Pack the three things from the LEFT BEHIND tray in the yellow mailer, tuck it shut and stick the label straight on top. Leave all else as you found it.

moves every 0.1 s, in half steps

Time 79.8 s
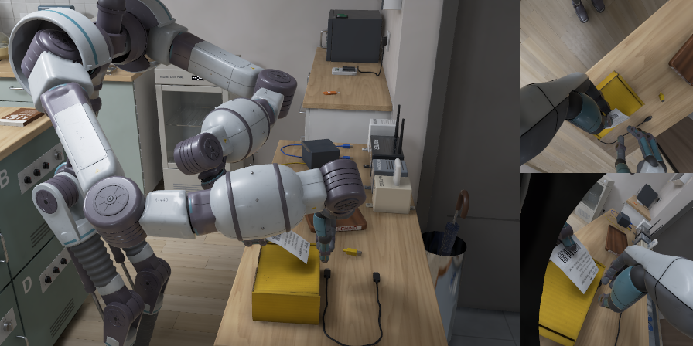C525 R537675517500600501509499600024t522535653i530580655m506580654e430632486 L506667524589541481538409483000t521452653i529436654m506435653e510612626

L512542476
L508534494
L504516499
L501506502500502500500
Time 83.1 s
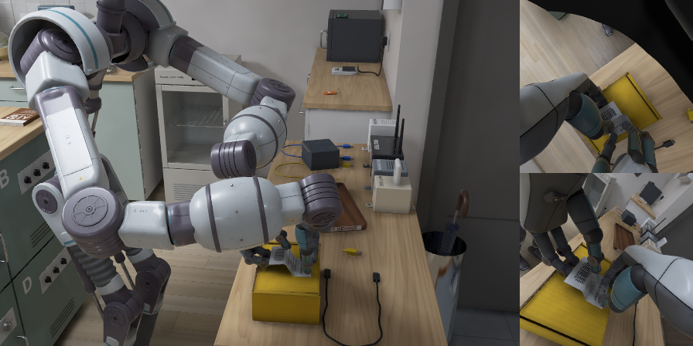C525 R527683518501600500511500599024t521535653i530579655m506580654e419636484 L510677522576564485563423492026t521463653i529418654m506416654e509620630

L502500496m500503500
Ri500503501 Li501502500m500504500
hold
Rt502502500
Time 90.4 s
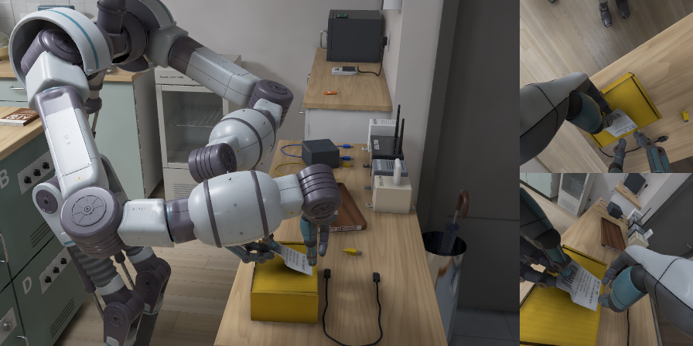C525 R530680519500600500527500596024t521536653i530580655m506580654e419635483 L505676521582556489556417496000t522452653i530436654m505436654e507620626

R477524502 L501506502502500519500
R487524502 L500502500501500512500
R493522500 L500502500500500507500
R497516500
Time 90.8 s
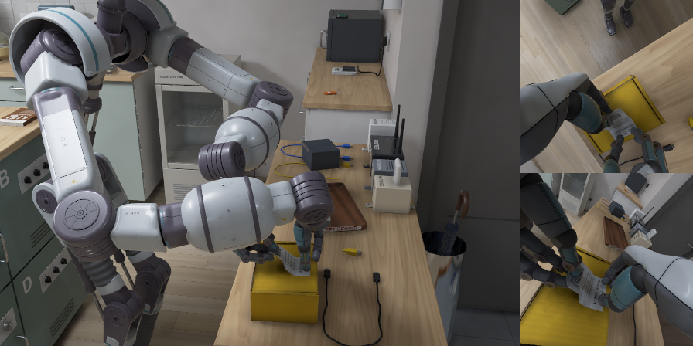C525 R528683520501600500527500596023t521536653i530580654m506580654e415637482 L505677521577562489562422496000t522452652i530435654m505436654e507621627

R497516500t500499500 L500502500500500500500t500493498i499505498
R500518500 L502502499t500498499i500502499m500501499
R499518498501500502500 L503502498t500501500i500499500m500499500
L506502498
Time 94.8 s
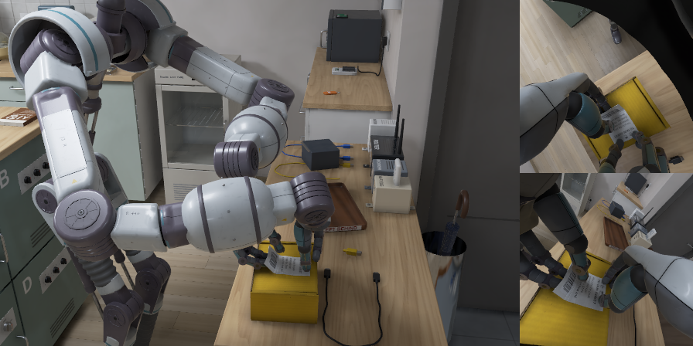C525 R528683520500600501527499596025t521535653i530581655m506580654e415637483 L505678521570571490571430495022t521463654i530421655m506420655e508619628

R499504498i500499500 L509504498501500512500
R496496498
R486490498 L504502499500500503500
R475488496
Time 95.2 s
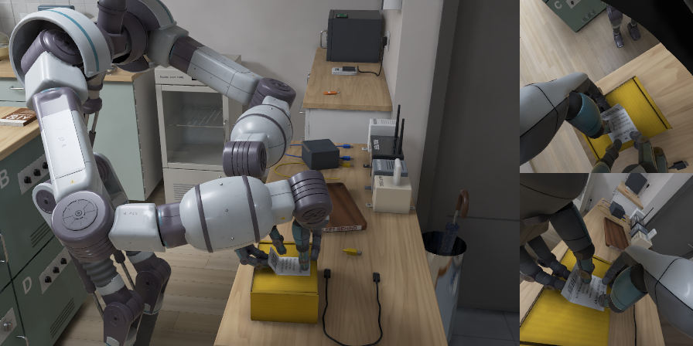C525 R527682519500600500527500596024t521536653i530580655m506580654e414637482 L507679521566575490575434495022t521463654i530421655m506421654e508619628

R461494494
R457504492
R468514494
R483520498
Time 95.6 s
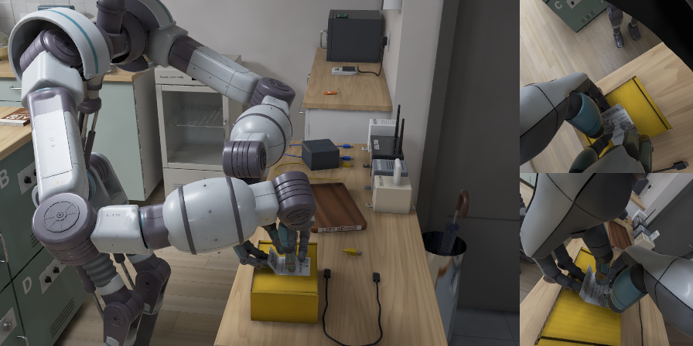C525 R518683518500600500527500596024t521536653i530580655m506580654e407637479 L506679521566575490575434495022t521463654i530421655m506421655e508619628

R496520501 L500502500
R500516500
R500518500i500501500
hold
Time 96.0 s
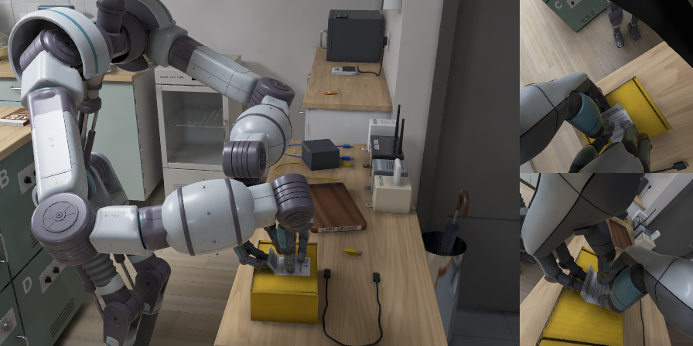C525 R518683518500600500527500596024t521535653i530579654m506580654e406637479 L506679521566575490575434495022t521463654i530421655m506420655e508619628

Lm500501499
hold
hold
Ri501502501 L497498500
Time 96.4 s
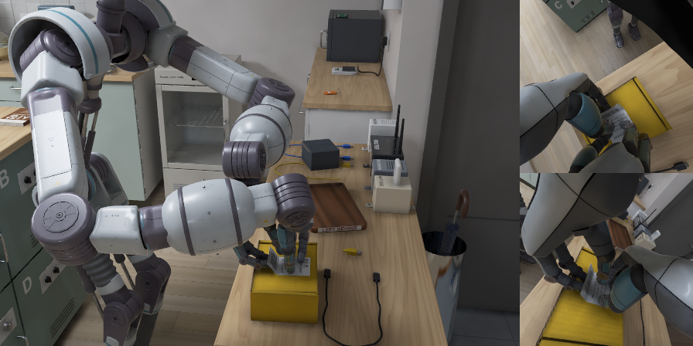C525 R518683518500600500527500596024t521535653i530579654m506580654e406637479 L506679521566575490575434495022t521463654i530421655m506421654e508619628

L492498499
L486498501
Ri500502501 L480500500
Rt500501501m499501501 L476498501
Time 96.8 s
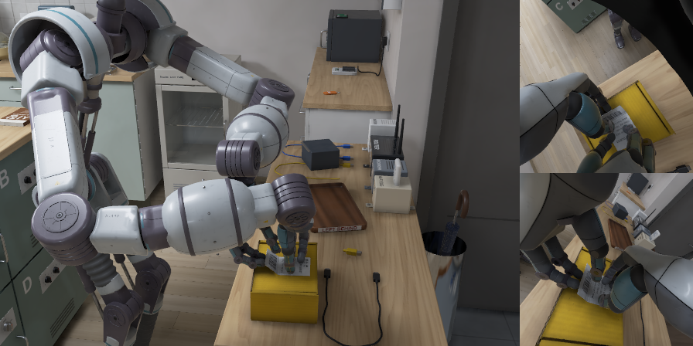C525 R518683518500600500527500596024t522535653i530579654m506580654e406637479 L503679521566575490575434495022t521463654i530421655m506421654e508619628

L476498501
Ri500503501 L476496501
L478498501
L487498500
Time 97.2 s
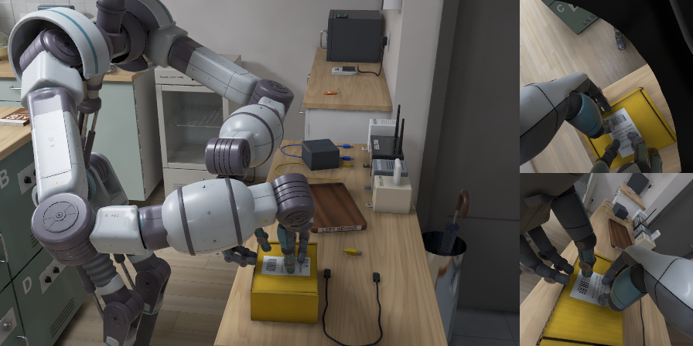C525 R518683518500600500527500596023t521536654i530580655m505580655e406637479 L497678522566575490575434495022t521463654i530421655m506421654e507620628

Rm500501501 L496500498
hold
Rt500500499
Rm501501500
Rt500500499i501503500
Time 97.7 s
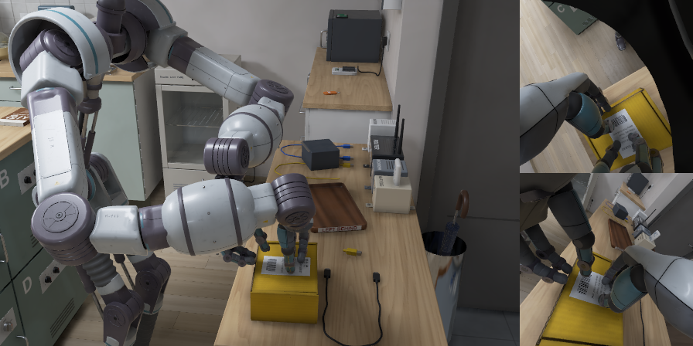C525 R518683518500600500527500596024t521536653i530579655m506580654e406637479 L497678522566575490575434495022t521463654i530421655m506421654e507620628

L500500500
R500514500i500504501 L489496508
R496508501i500502500 L480490523t500501500i500499500m500499501
R488504501t500504500i500498500m500499500 L472480546t500505500i500496500m500495501
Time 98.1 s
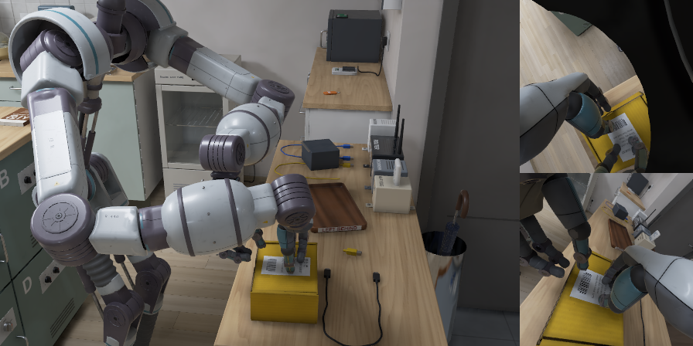C525 R518683518500600500527500596024t521536653i530580654m506580654e406637479 L494677524566575490575434495022t521463654i530421655m506421654e508620629

R477500502t501508498i500495499m500497499 L473470568t500508500i500492500m500492500
R464498505t501510498i500493498 L479464586t500510500i500490500m500490500
R454500505t501506499i500496499 L489464596t500511500i500489500m500489500
R458504504t499493502i500505501m500502501 L494468592503500500500t500511500i500489500m500489500
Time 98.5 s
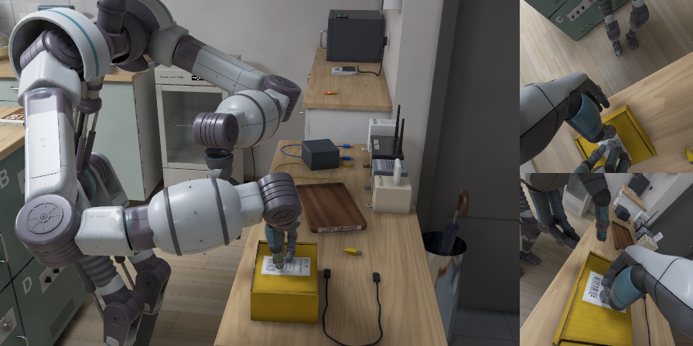C525 R512683519500600500527500596011t522545651i530574653m506578653e399637476 L490669540566575489575434495044t521474654i530409655m506409655e513620642

R470512503i500506502 L497474580t500512500i500489500m500489500
R487514500 L498484551t500510500i500491500m500491500
R497516500 L502494526
R499518498t501496500
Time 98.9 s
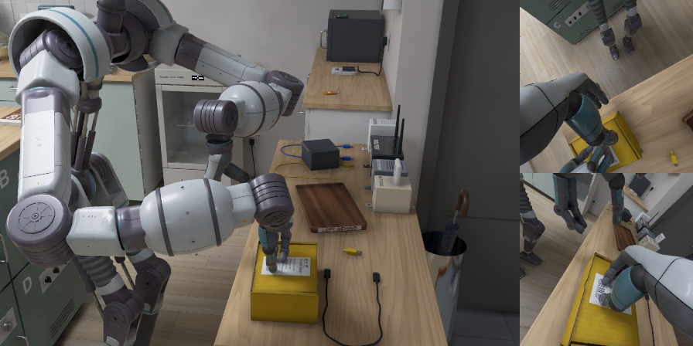C525 R508684519501600500527500596021t521538653i530578654m506580654e396636476 L489665552566575490575434495069t521486654i530398655m506397655e516619652

Rt501496501i500502501
Ri500503501m499501501 L500500497
Rt501496501
Ri500504501m499502501
Rt501495501m500502501
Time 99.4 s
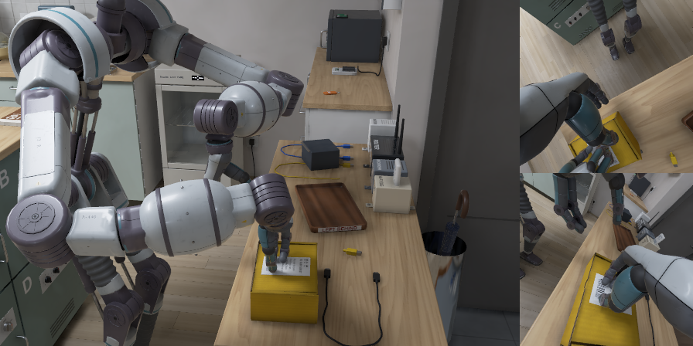C525 R508684519501600500527499596021t521537653i529578654m505579654e396636476 L489665552566575490575434495070t521487654i530397655m506397655e516619652

R500514497
R500504497t502494501i501505501
R499490496t502493501i501507501m500504501
R497468490t501490501i500510501m500508501
R493448478t499493500i500508500m500509500 L500500500
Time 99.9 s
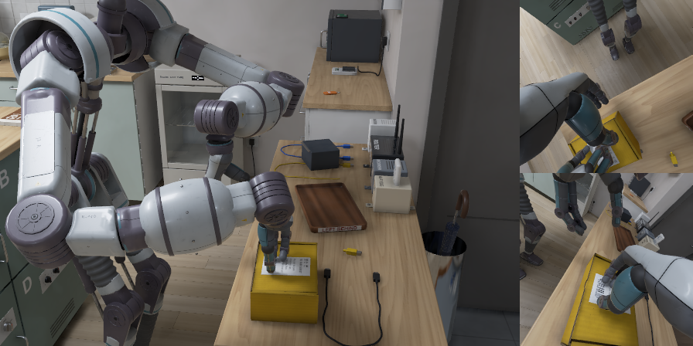C525 R507681518500600500527500596034t523530654i530586655m506584655e395635475 L490665552566575490575434494070t521487654i530397655m506397655e517619651

R486444455t499493499i500507499m500509499e488462477
R480452433t499493499i500507499m500509499
R477460412t499491500i500509500m500510500
R475466406t500490500i500510500m500510500
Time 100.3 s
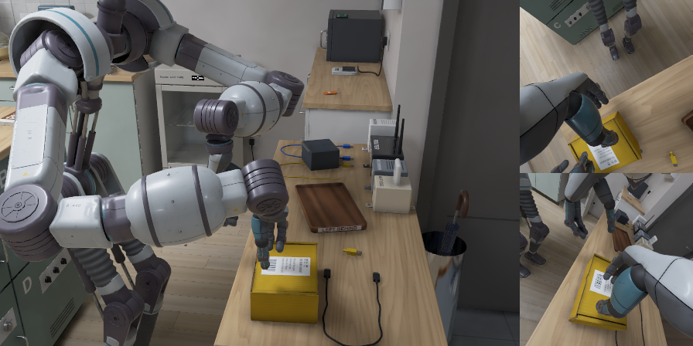C525 R504670505501600500527500596055t521521653i530596655m506596654e391628470 L489665552566575490575434495070t521487654i530397655m506397655e516619652

R475468406t500492500m500507500
R478470414
R483478438
R490488463
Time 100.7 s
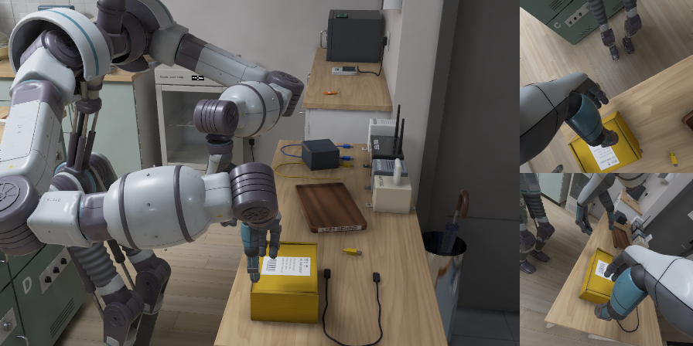C525 R499664488501600501527499596069t521513653i530603654m505603654e387622467 L489665552566575490575434494070t521487654i530397655m506397655e516619652

R495496484
hold
hold
hold
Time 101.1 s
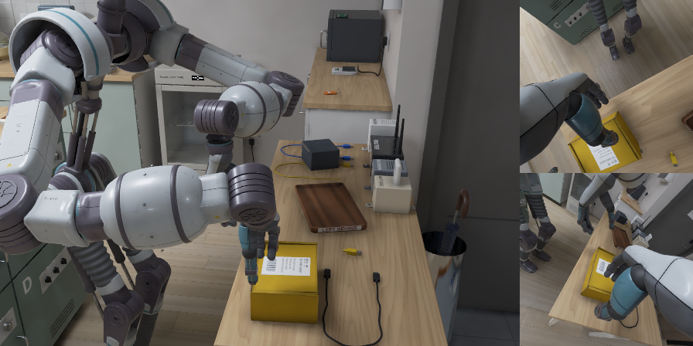C525 R499663486500600500527500596070t521513653i530603654m505603654e386621466 L490665552566575490575434494070t521487654i530397655m506397655e516619652

hold
hold
hold
hold
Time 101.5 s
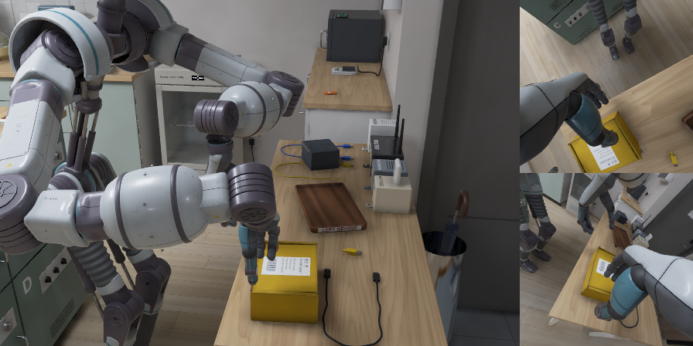C525 R498663486500600500527500596070t521513653i530603654m505603654e386621466 L489665552566575490575434494070t521487654i530397655m506397655e516619651

hold
hold
hold
hold
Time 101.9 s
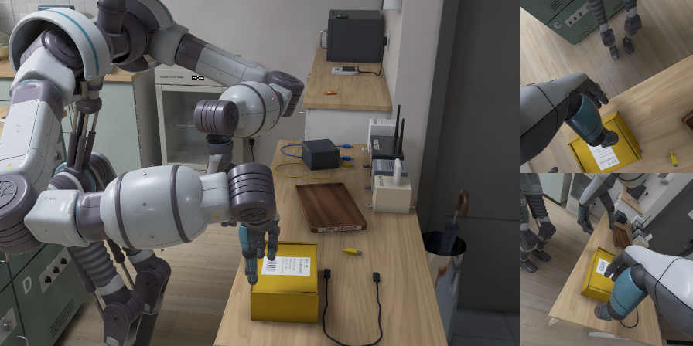C525 R499663486500600500527500596070t521513653i530603654m505603654e386621466 L489665552566575490575434494070t521487654i530397655m506397655e516619651

done
